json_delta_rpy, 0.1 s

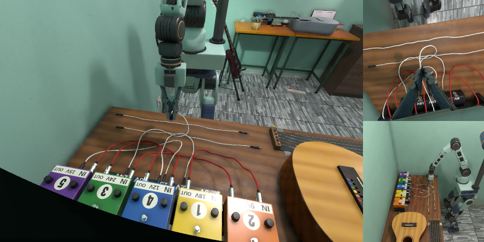R 433 -50 129, 15 0 -99, -3 100 0, 9. Base. Camera 908 25 545, -72 -6 -69, -9 100 1

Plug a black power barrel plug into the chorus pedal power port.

{"arm": {"position": {"x": 17.8, "y": -19.5, "z": 2.2}, "rotation": {"roll": 0.1, "pitch": 0.1, "yaw": -1.9}, "grip": 0.00}}
